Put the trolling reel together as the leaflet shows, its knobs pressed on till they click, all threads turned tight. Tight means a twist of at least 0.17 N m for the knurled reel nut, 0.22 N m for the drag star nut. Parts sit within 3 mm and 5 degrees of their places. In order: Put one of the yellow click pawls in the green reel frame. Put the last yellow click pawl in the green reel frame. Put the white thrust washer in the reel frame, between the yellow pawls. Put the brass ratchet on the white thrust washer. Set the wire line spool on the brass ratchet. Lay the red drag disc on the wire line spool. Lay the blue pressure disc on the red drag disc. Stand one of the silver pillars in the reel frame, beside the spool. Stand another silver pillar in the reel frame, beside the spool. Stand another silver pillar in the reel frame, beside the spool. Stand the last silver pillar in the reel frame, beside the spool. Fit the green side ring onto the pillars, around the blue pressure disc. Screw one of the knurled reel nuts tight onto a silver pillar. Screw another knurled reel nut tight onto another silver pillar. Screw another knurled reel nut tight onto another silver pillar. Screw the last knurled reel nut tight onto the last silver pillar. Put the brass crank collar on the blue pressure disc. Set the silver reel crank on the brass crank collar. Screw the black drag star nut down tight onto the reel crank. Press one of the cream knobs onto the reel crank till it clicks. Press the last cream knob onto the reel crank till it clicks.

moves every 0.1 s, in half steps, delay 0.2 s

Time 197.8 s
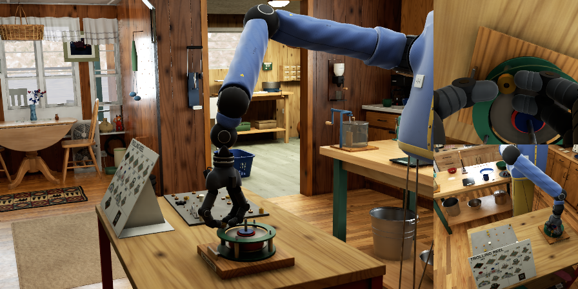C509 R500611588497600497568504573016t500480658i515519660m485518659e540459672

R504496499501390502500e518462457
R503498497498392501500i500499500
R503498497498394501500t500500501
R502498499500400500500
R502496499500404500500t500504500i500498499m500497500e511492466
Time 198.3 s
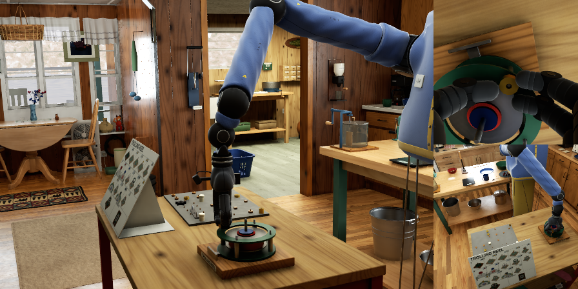C509 R500612588501600496475504597016t500481658i515521661m485518659e544449662

R504498499500404500500t500505500i500499499m500496501e503506484
R503498501500406500500m500496501e497512493
R503498501500430500500t500499500i500498499m500501500e495514498
Rt500500498i500496498m500499498e492518507
R501498497500518500500t500503497i500494498m500498498e481536530
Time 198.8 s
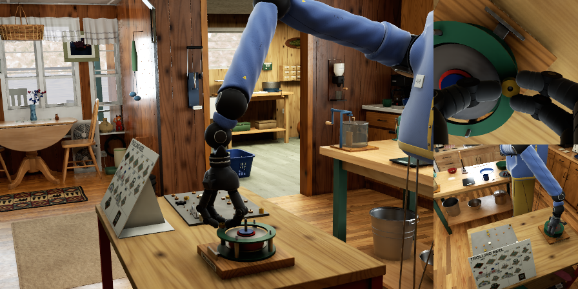C509 R501611588504600498412505548012t500484659i515521661m485516660e546447657

R502498495500562500500t500504497
R503496497500590500500m500497499
R503496497500604500500
R501496497500608500500m500496498
R502496499502610499500t500503499
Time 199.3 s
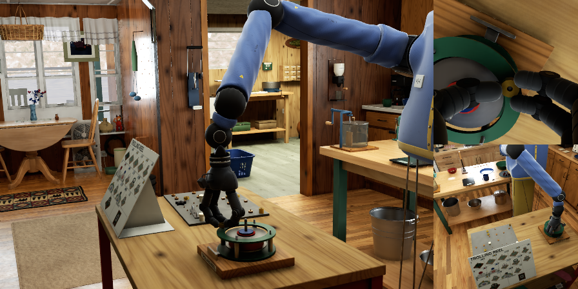C509 R500612588502600496450505586010t500484657i515518661m485516660e541456669

R504496499502610499500m500496498
R504498499500608500500i500496497
R504498500500606500500t500504499i500495497e489546521
R504496500502606499500m500497499
R504496500502606499500
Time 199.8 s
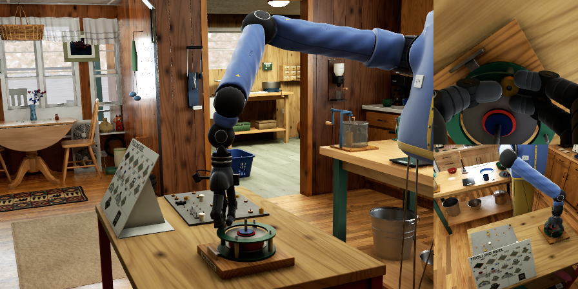C509 R500612587498600495544505590009t500484657i515517661m485514659e537467679

R506498500502604499500
R506498500502604499500
R506498500502602499500e495544498
R506498500502594499500e498520490
R508498499502588499500
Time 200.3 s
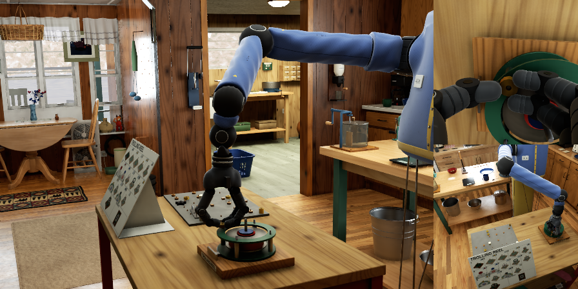C509 R499612588496600499599504516009t500484658i515517661m485513659e535479682

R508498499502592499500
R508498499499598498500e497544497
R508498499499602498500e498538494
R508498499502606499500
R509498497502606499500
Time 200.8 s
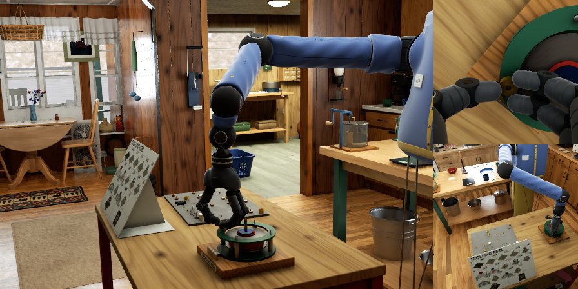C509 R499612589497600502576504436009t500484658i515517661m485513659e535485683

R509498497499604498500
R509498497499604498500e499540498
R509498495501604497500e502538493
R509498495501604497500e500540494
R506498493500606500500e503538501
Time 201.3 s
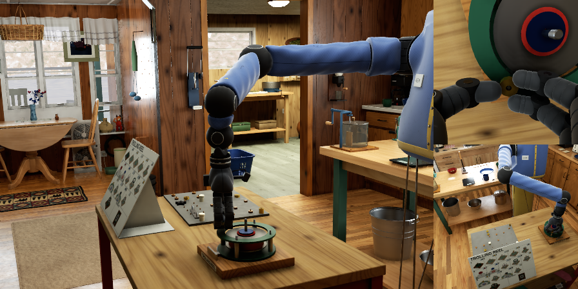C509 R499612589500600504491504400009t500484658i515517661m485513658e535495683

R506498493500604500500t500504499i500495495m500499500e501536504
R504498494500604500500e501536504
R504496494499602498500
R502496493499600498500
R502496493498600501500e502528512
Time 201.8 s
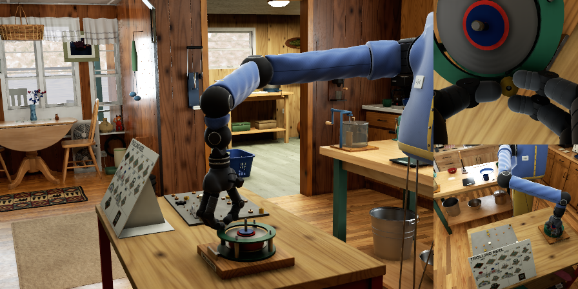C509 R501612589504600503414505449009t500484658i515517661m485514659e535504685

R502496493498590501500t500503500i500496497e501518508
R500496496498556501500t500501500i500499499m500499500e499504503
Rt500499500i500501500m500501500e497488499
Rt500498500i500503500m500503500
Rt500498500
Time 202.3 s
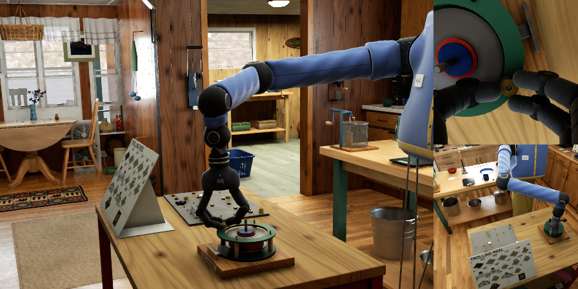C509 R501612589505600500400505507009t500483658i515517661m485513659e535506688

R500496496
Rm500501500
R504498499500492500500
R502496499500456500500
R501496497501420502500e499476479
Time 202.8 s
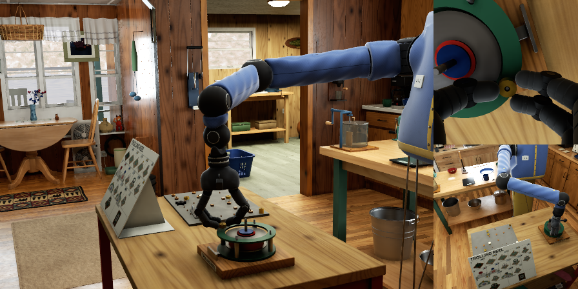C509 R501612588504600499400504505014t500481658i515520661m485516658e535506688

R501494497501406502500i500499500e495442470
R501496497501406502500e496438472
R501496497500406500500
R502498499500402500500e501466480
R502498499500398500500
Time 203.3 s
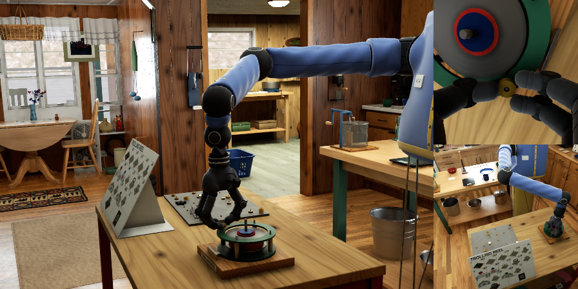C509 R500611588503600503427504432014t500481658i515519661m485516658e535494683

R501496497501396502500
R501498497501396502500e503462484
R503498497500396500500t500501499
R500498496500394500500
R500500496500400500500e504468488
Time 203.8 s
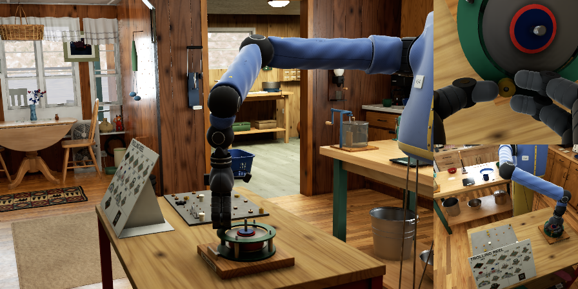C509 R500611589499600505513505401015t500481658i515519661m485516658e535483679

R503498497498408501500t500502500
R505498496500412500500e502484499
R503498497501406502500
R504500494501396502500
R504500494500392500500t500502500e507462485
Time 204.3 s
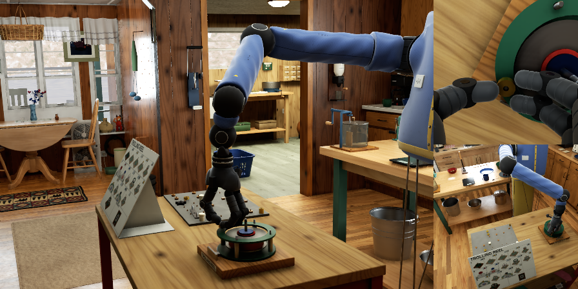C509 R499611588496600503585505447014t500481657i515519661m485516658e536475678

R506500493500392500500
R507500495498392501500
R507500497498392501500e509464484
R506500500500390500500e512460474
R506500498500390500500t500501501
